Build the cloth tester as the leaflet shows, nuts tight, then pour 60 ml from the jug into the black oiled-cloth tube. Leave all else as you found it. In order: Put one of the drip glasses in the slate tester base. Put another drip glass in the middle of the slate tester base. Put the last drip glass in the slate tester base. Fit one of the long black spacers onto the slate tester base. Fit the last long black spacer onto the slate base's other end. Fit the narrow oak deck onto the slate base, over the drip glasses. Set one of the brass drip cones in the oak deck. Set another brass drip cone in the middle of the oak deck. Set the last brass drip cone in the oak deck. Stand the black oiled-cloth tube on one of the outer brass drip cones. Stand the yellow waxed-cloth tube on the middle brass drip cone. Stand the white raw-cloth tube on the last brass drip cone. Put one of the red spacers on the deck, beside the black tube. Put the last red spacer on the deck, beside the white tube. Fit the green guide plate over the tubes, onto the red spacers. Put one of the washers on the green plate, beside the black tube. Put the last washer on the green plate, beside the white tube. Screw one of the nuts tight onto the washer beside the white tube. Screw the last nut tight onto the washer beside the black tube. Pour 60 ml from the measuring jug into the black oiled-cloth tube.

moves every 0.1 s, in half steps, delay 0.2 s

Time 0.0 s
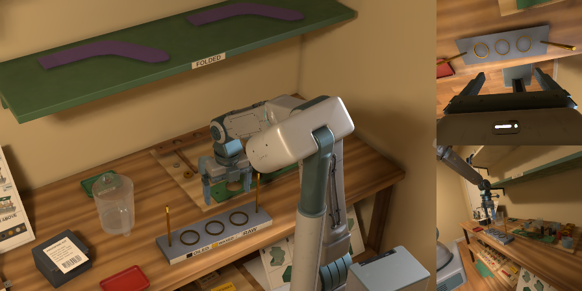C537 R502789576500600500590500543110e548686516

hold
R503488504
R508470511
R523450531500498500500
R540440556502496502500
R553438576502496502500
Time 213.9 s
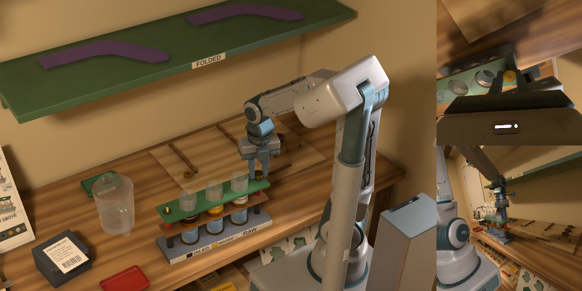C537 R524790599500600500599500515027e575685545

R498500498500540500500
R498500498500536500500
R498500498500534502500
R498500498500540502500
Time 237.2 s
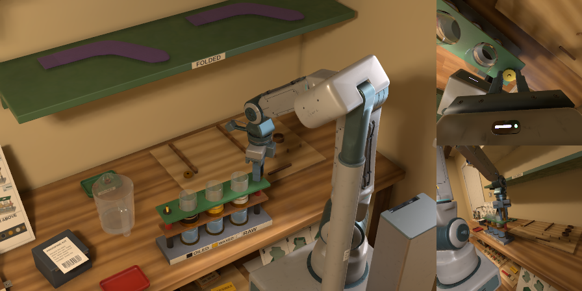C537 R524790599500600500542500591027e575685545

R498500500500616502500
R498500500500616502500
R498500500500616500500
R498500500500616500500
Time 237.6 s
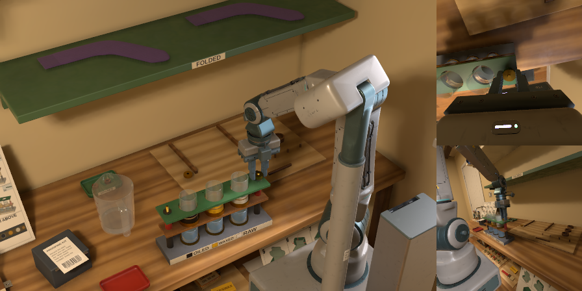C537 R524790599500600500595500532027e575685545

R498500500500616500500
R500500500502616500500
R500500500502616500500
R500500500500616502500
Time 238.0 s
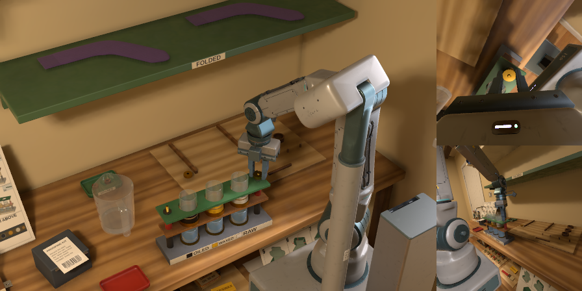C537 R524790599500600500584500446027e574685545

R500500500500616502500
R500500500500614500500
R500500500500598500500
R500500500500570500510
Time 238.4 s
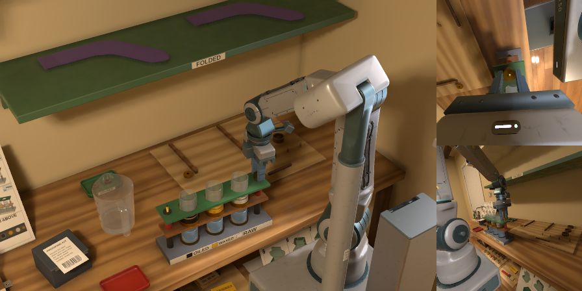C537 R524791599500600500529500404027e574685545

R500500500500516500500
R500500500500464500500
R500500500500420500500
R500500500500396500500
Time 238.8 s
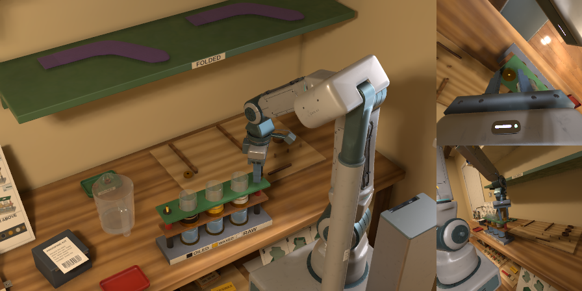C537 R524791599500600500486500401037e574685545

R500500500500384500500
R500500500500382500500
R500500500500380500500
R500500500500380500500
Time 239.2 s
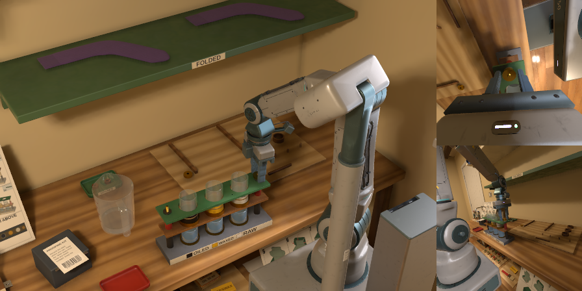C537 R524791599500600500545500411037e574685545

R500500500500382500500
R500500500500382500500
R500500500500382500500e507500505
R500500500500382500500
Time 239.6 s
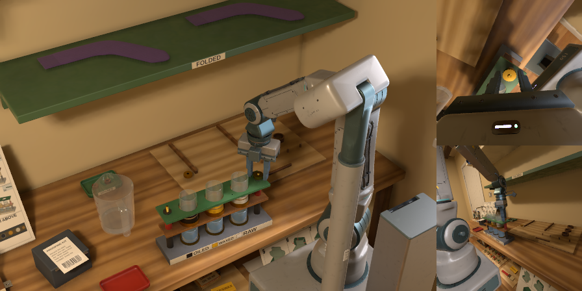C537 R524791599500600500596500473037e574685545

R500500500500380500500
R500500502500382500500
R500500500500382500500
R500500500500382498500
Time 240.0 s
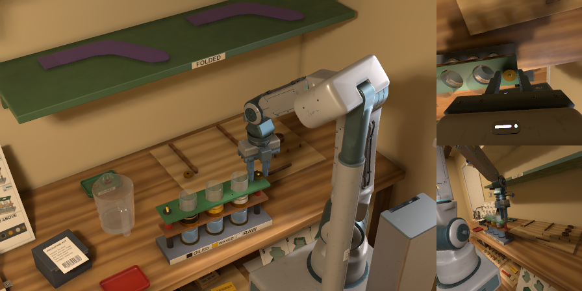C537 R524791599500600500586500552037e575685545

R500500500500380500500
R500500500500380500500
R500500500500382500500
R500500500502382500500
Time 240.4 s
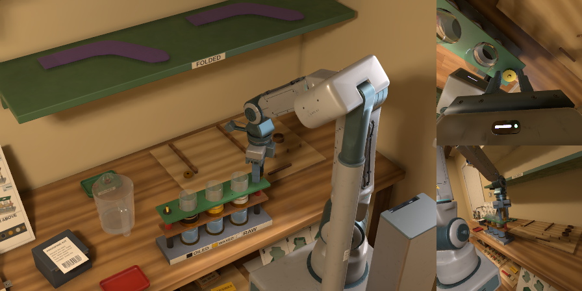C537 R524791599500600500521500598037e575685546

R500500500500382500500
R502500500500380500500
R500498500500380500500
R500498500500382500500
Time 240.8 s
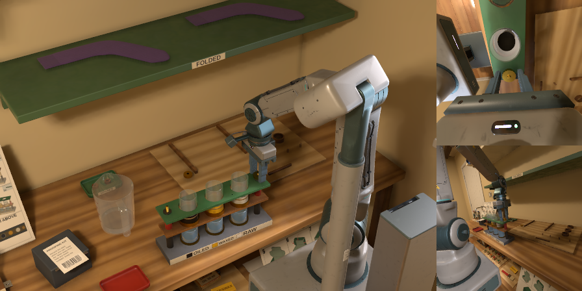C537 R524791599500600500435500576037e575685546

R500500500500382500500
R500500500500384500500
R500500500500402500500
R500500500500426500500
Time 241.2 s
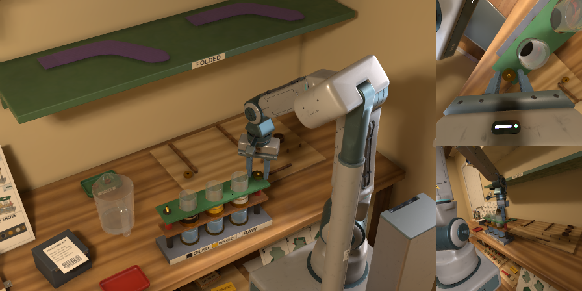C537 R524791599500600500401500514037e575685546

R500500500500458500500
R500500500
hold
R500500500500500500500
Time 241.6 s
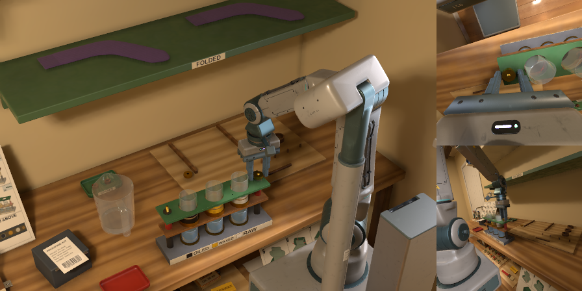C537 R524791599500600500408500460037e575685546

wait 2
R500500500500526500463
R502500500500554500500
R500500500500584500500
R500500500500604500500
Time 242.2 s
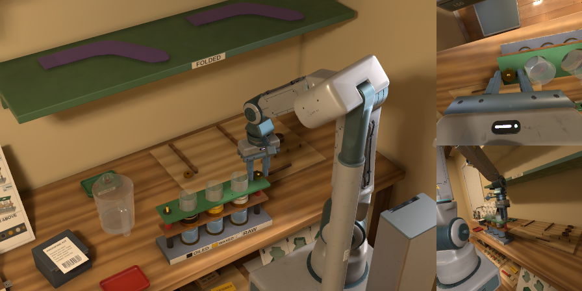C537 R524791599500600500406500465028e575685546

R500500500500616500500
R500500500500618500500
R500500500500618500500
R500500500500620500500
